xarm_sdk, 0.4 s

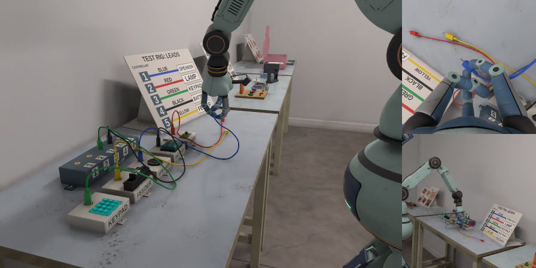R 447 -247 98, 7 -33 -94, 18 93 -31, 18, tips 0 28 101, 11 1 146, -11 1 145. Base. Camera 191 722 378, 29 -90 -33, -95 -31 0
arm.set_servo_cartesian([446.8, -247.2, 97.6, -161.9, 7.1, 171.2])
arm.set_gripper_position(105)
arm.move_thumb(0.0, 27.7, 101.3)
arm.move_index(11.4, 1.3, 146.0)
arm.move_middle(-11.2, 1.1, 145.5)
base.move(0.0, 0.0, 0.0)

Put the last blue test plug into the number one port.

arm.set_servo_cartesian([459.0, -147.7, 121.5, -175.6, 8.4, 165.1])
arm.set_gripper_position(16)
arm.move_thumb(0.0, 27.6, 101.4)
arm.move_index(-4.5, -0.6, 138.6)
arm.move_middle(4.1, -0.2, 138.2)
base.move(-0.1, -0.2, 0.0)
